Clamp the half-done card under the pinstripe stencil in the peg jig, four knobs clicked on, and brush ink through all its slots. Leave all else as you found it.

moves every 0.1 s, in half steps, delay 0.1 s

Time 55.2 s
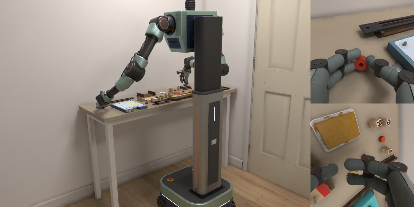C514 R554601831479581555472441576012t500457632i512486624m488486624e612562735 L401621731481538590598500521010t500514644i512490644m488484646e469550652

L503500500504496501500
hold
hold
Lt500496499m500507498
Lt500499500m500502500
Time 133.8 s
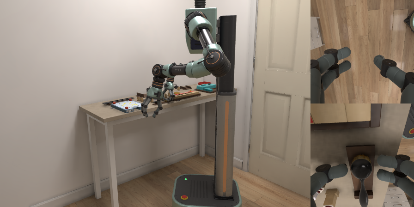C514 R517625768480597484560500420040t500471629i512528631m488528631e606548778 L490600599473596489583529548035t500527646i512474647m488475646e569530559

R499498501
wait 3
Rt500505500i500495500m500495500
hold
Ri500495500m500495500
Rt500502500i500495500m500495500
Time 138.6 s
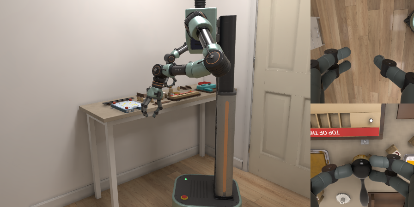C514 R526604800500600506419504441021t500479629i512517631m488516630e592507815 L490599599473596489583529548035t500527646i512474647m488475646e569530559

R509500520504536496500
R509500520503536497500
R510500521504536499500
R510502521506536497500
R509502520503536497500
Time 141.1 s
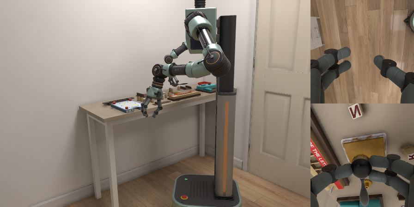C514 R538607828523597508458503591021t500479629i512517630m488516630e589504817 L490599599473596489583529548035t500527646i512474647m488475646e569530559

R507498510504522499500
R504498504503516500500
R503498503
R501498501500502500500
hold
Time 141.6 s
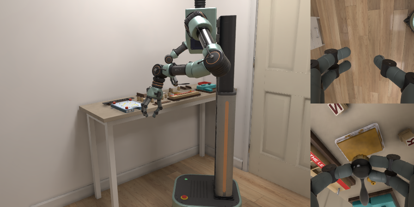C514 R539607831524597507476500597021t500479630i512517630m488516630e588503817 L490599599473596489583529548035t500527646i512474647m488475646e569530559

hold
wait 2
R503498497
hold
R503498497
hold
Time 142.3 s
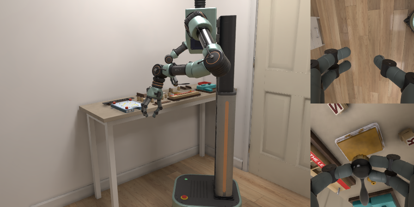C514 R540607831525597506476500597021t500479630i512517630m488516630e588503817 L490599599473596489583529548035t500527646i512474647m488475646e569530559

hold
R504514501503502497500
R507530501503502494500
R508540500501504493500t500512494
R508544500
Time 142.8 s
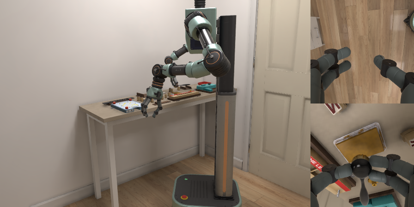C514 R540610831526596507477499597021t500479630i512517630m488516630e591512814 L490600599473596489583529548035t500527646i512474647m488475646e569530559

R506542497
R503534497501500499500
R501524499
R501514499
hold
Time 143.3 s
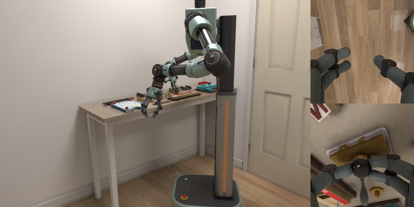C514 R541621831529595507478500598021t500479629i512517630m488516630e592529805 L490599599473596489583529548035t500527646i512474647m488475646e569530559

R503498500
R507496501
R513496501
R510502501
R506506500
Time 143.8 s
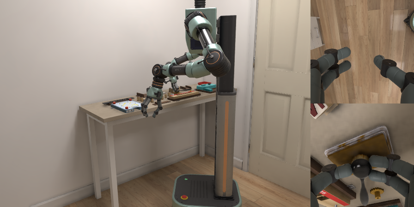C514 R543621831529595507478499598021t500479629i512517630m488516630e592528805 L490599599473596489583529548035t500527646i512474647m488475646e569530559

R503504500
Rt500513494i500487493m500489494
Rt500515493i500485492m500487493
hold
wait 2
R503486500
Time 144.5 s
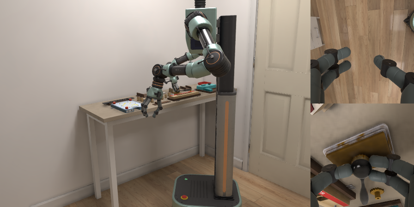C514 R543622831529595507478499598021t500479629i512517630m488516630e593528805 L490600599473596489583529548035t500527646i512474647m488475646e569530559

R501470499
R496456499
R487448496
R473434490500496500500
R465432485497490500500
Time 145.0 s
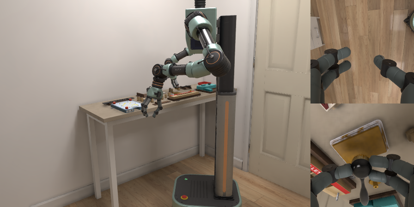C514 R541612831529595508478499597020t500479629i512517630m488516630e592518811 L490599599473596489583529548035t500527646i512474647m488475646e569530559

R466454483494480503500
R472482480492470503500
R476496479492464503500
R479500479493464504500
R479500479493464504500
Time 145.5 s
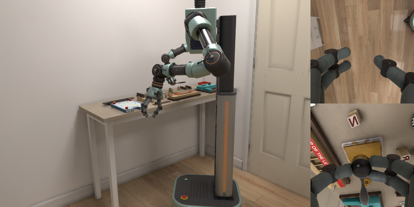C514 R533604826525596509454504589020t500479629i512517630m488516630e589513814 L490599599473596489583529548035t500527646i512474647m488475646e569530559

R477498480493464504500
R477498480493466504500
R479500479493466504500
R477500477493464504500
R476498479494464503500
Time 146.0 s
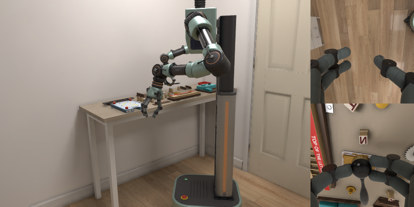C514 R526604820518598509427507568020t500479629i512517630m488516630e590518812 L490599599473596489583529548035t500527646i512474647m488475646e569530559

R477498477496464504500
R477498477494464506500
R479498479496466504500
R477498477496464504500
R477498477496464504500
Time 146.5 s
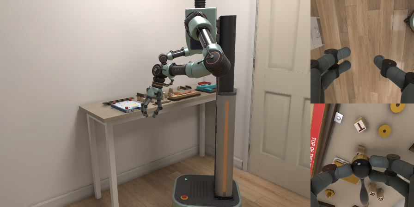C514 R519604814511599510408507539020t500479629i512517630m488516630e589525808 L490599599473596489583529548035t500527646i512474647m488475646e569530559

R477498477496464504500
R477498477496464504500
R477498477499466504500
R476498476499466504500
R477498475497464506500
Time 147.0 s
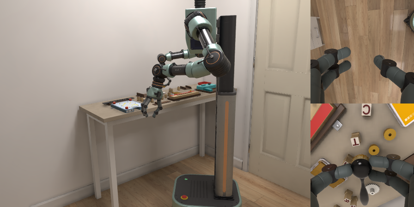C514 R512604808504600509400504505020t500479629i512517630m488516630e588532804 L490599599473596489583529548035t500527646i512474647m488475646e569530559

R479498476497464506500
R479498476499464504500
R476498476499464504500
R474498475499464504500
R477498475499464504500
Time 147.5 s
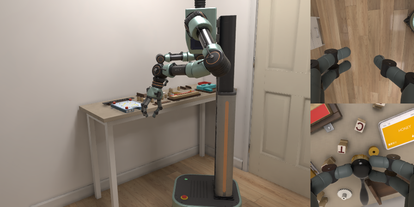C514 R505604801497600507404499470020t500479629i512517630m488516630e586539798 L490599599473596489583529548035t500527646i512474647m488475646e569530559

R477498475499464504500
R479498473499464504500
R477498472499464504500
R477500475500464506500
R477500475500464506500
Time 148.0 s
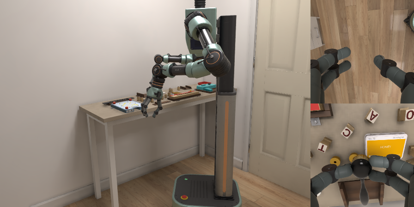C514 R498604794491600503421495439020t500479629i512517630m488516630e583545792 L490599599473596489583529548035t500527646i512474647m488475646e569530559

R477498475500464506500
R477500472499464504500
R477500472499464504500
R479498473500464506500
R479500473501464507500
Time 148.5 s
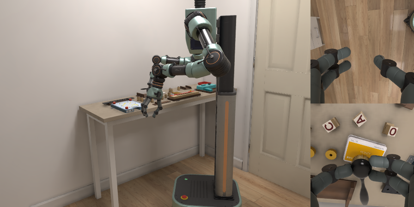C514 R491604787486599499446492416020t500479629i512517630m488516630e579551785 L490600599473596489583529548035t500527646i512474647m488475646e569530559

R477500472501464507500
R477498472501464504500
R479500473501464504500
R479500473501466507500
R479498470501464507500
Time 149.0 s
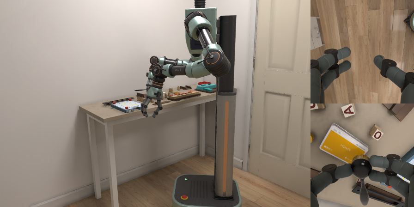C514 R485605779482598495479491403020t500479629i512517630m488516630e574556777 L490600599473596489583529548035t500527646i512474647m488475646e569530559

R480498472503464506500
R479500473503464506500
R479500470500466506500
R479498470501464507500
R479498473504464507500
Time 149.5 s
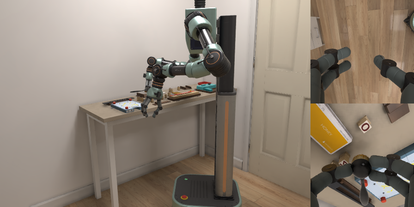C514 R478605771479597489513492401020t500479629i512517630m488516630e569559770 L490600599473596489583529548035t500527646i512474647m488475646e569530559

R480498472503466506500
R479498470503464506500
R480498472503464506500
R483498475501468507500
R486498477501472507500
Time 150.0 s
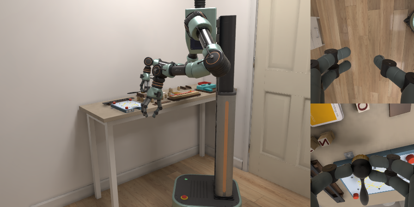C514 R472605763478596485546496411020t500479629i512517630m488516630e563561762 L489600599473596489583529548035t500527646i512474647m488475646e569530559

R490500484501480504500
R493498490503486503500
R497498494
hold
hold
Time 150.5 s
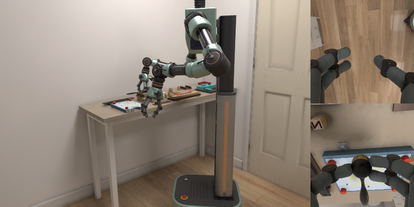C514 R470605759478596483558499419020t500479629i512517630m488516630e560562758 L490600599473596490583529548035t500527646i512474647m488475646e569530559

hold
hold
hold
R503498503
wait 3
B501504500
B504516500
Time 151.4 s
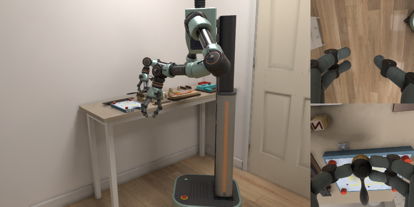C514 R470605759478596483558499418020t500479629i512517630m488516630e561562759 L490600599473596489583529548035t500527646i512474647m488475646e569530559

B508532501
B511544501
B512548502
B511544502
B508534501
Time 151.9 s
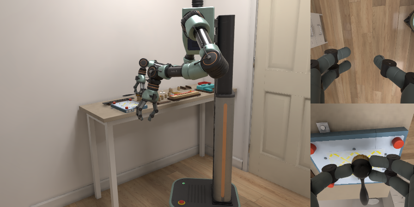C514 R462605742478596483558499419020t500479629i512517630m488516630e553562742 L483600582473596489583529548035t500527646i512474647m488475646e562530542

B504518500
hold
hold
hold
hold
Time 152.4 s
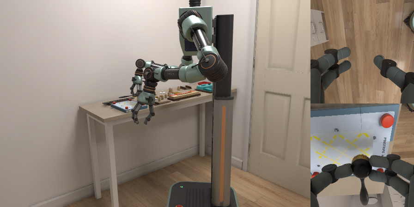C514 R459605734478596483558499419020t500479629i512517630m488516630e550562734 L480599574473596489583529548035t500527646i512474647m488475646e559530533

hold
hold
hold
hold
hold
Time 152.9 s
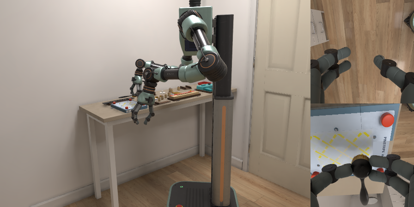C514 R458605733478596483558499419020t500479629i512517630m488516630e549562733 L479600573473596490583529549035t500527646i512474647m488475646e559530533

R500500500
R496508490
R490520482
R484530473
R483538472
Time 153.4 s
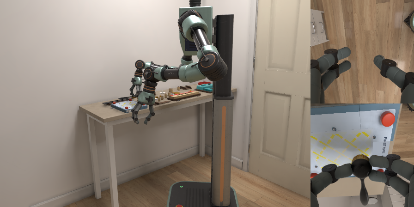C514 R457607731478596483558499419020t500479629i512517630m488516630e548562730 L479600573473596489583529548035t500527646i512474647m488475646e559530533

R490538482
R497536492
R501530499
R501520501
R501514501
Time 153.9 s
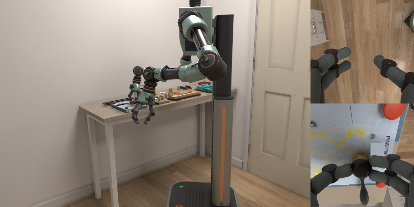C514 R455618727478596483558499419020t500479629i512517630m488516630e546563725 L479600573473596489583529548035t500527646i512474647m488475646e559530533

R501510501
R503506500
hold
hold
R518502513
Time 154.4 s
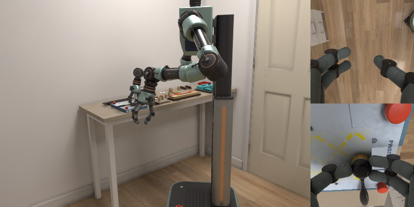C514 R455620727477596483558500419020t500479629i512517630m488516630e546563724 L480600573473596489583529548035t500527646i512474647m488475646e559530533

R534502522
R543502528
R537502531
R509502540
R475502545
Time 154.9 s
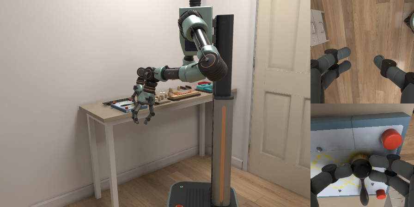C514 R461620732477596483558500419020t500479629i512517630m488516630e553563730 L479600573473596489583529548035t500527646i512474647m488475646e559530533

R458502548
R458502548
R465502553
R469502557
R472502560
